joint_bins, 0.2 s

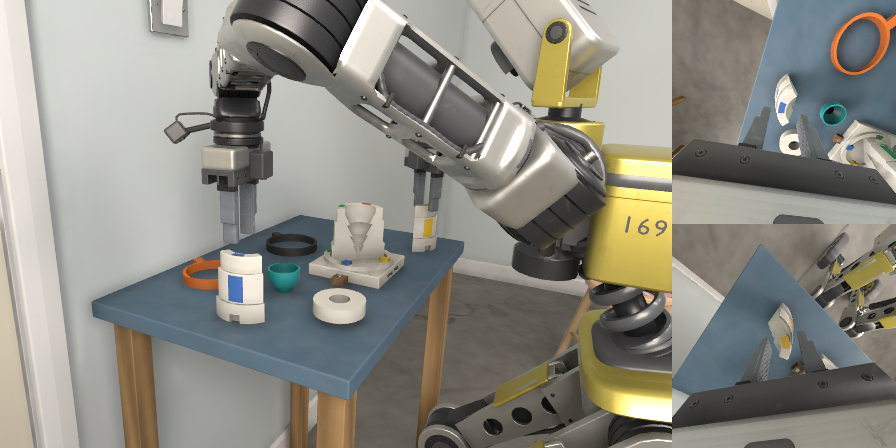R joints 102 75 -85 139 -75 99 11, 280 -257 104, 0 0 -100, -81 59 0, 38. L joints 132 42 -126 102 -61 80 -124, 434 205 137, 0 -1 -100, 13 -99 1, 38. Torso joints 226. Base. Camera 45 754 333, 39 -88 -27, -91 -41 4

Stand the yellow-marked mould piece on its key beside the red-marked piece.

127 128 128 128 127 127 129 87 128 128 128 128 128 128 128 89 128 128 128 128
